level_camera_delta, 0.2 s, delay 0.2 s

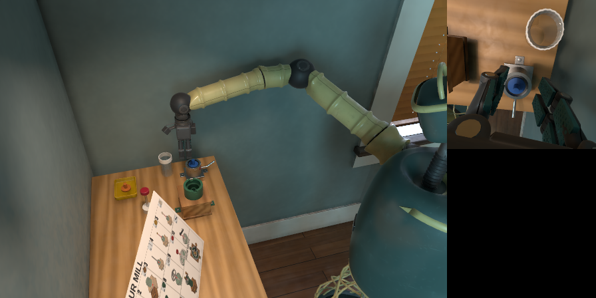R -165 967 1161, -1 100 0, -9 0 100, 50. Base. Camera 1099, 0 64 77, 100 0 0

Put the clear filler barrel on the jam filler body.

R444489500501419500525 B500500500
